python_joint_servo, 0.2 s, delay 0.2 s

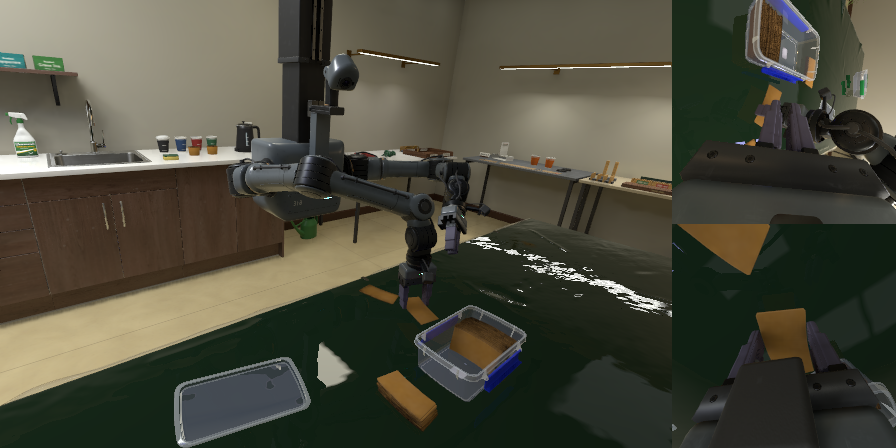R joints 105 -2 -117 67 -66 25 7, 558 31 56, 1 8 -100, 42 91 7, 60. L joints 93 58 -83 109 -47 6 -27, 581 141 208, 45 -63 -63, -6 -73 68, 12. Torso joints 272. Base. Camera 1078 -737 606, -71 61 -34, 63 77 6
right.servo_j([1.833, -0.031, -2.036, 1.178, -1.147, 0.440, 0.115])
right.gripper.move(0.060)
left.servo_j([1.616, 1.005, -1.454, 1.895, -0.821, 0.098, -0.480])
left.gripper.move(0.012)
torso.move(0.272)
base.move(0.000, 0.000, 0.000)

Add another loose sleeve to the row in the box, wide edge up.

right.servo_j([1.763, 0.156, -1.841, 1.235, -1.162, 0.356, 0.683])
right.gripper.move(0.058)
left.servo_j([1.608, 0.952, -1.451, 1.907, -0.818, 0.047, -0.440])
torso.move(0.273)
base.move(0.000, 0.000, 0.001)
